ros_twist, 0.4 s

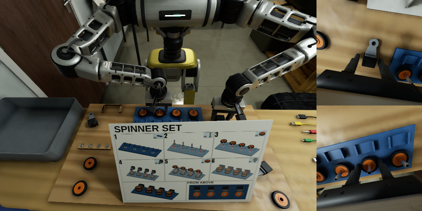R 302 -61 38, 0 0 -100, 0 -100 0, 49. L 333 214 37, 0 0 -100, -6 -100 0, 54. Base. Camera 701 -24 593, -62 -6 -78, -5 100 -4

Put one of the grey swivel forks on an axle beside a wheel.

right_twist: {linear: {x: 0.000, y: 0.000, z: 0.000}, angular: {x: 0.00, y: 0.00, z: 0.00}}
right_gripper: {position: 0.064}
left_twist: {linear: {x: -0.001, y: 0.001, z: 0.000}, angular: {x: 0.00, y: 0.00, z: 0.00}}
left_gripper: {position: 0.025}
cmd_vel: {linear: {x: 0.000, y: 0.000}, angular: {z: 0.000}}
